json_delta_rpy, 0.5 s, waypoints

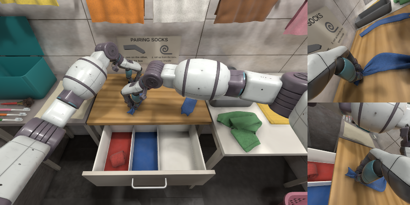R 679 107 862, -1 0 -100, 45 89 0, 0, tips 22 45 155, 30 65 155, 6 62 155. L 874 116 862, 3 2 -100, -49 87 0, 0, tips 21 -44 154, 30 -64 155, 5 -62 155. Base. Head 0 48. Camera 208 0 1408, 67 0 -74, 0 -100 0

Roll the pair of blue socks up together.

{"right": {"position": {"x": 0.8, "y": 0.5, "z": 8.3}, "rotation": {"roll": -0.2, "pitch": 0.1, "yaw": 0.0}, "thumb": {"thumb_x": 1.2, "thumb_y": 16.5, "thumb_z": -5.0}, "index": {"index_x": -0.4, "index_y": -8.2, "index_z": -2.8}, "middle": {"middle_x": 0.3, "middle_y": -4.7, "middle_z": -2.1}}, "left": {"position": {"x": 0.0, "y": 0.1, "z": 8.4}, "rotation": {"roll": 0.2, "pitch": -0.7, "yaw": 0.0}, "thumb": {"thumb_x": 0.9, "thumb_y": -14.2, "thumb_z": -3.9}, "index": {"index_x": -0.8, "index_y": 10.8, "index_z": -3.6}, "middle": {"middle_x": 0.2, "middle_y": 3.7, "middle_z": -1.2}}, "base": {"forward": -0.9, "left": 0.0, "turn_left": 0.0}, "head": {"pan": 0.0, "tilt": -0.1}}
